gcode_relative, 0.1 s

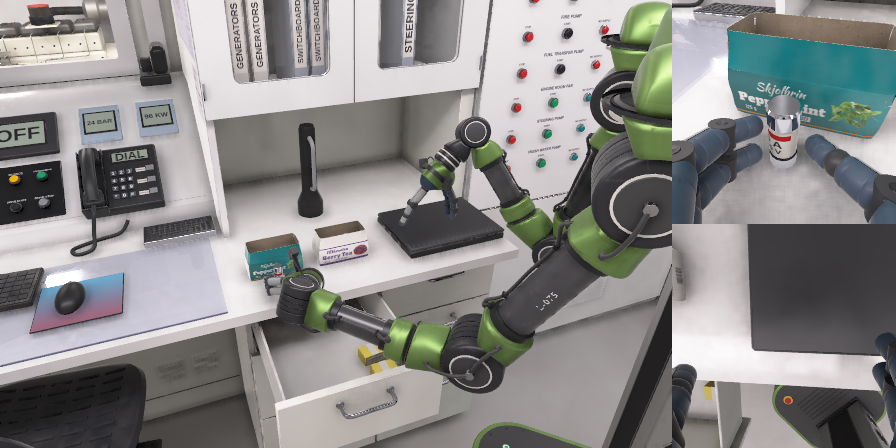R 453 -218 297, 15 -1 -99, -63 -77 -8, 126, tips 0 -75 146, 12 74 147, -12 74 147. L 731 64 207, 80 -45 -41, -52 -85 -7, 30, tips 0 24 145, 12 -24 147, -12 -23 147. Camera 193 867 903, 38 -78 -50, -91 -42 -2

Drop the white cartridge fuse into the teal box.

T2 G91 G1 X0.0 Y-0.3 Z0.5 A0.2 B0.7 C0.0 S36.9
T2 M100 (thumb) 0.0 1.7 0.0
T2 M100 (index) 0.0 -1.4 0.0
T2 M100 (middle) 0.0 -1.8 0.0
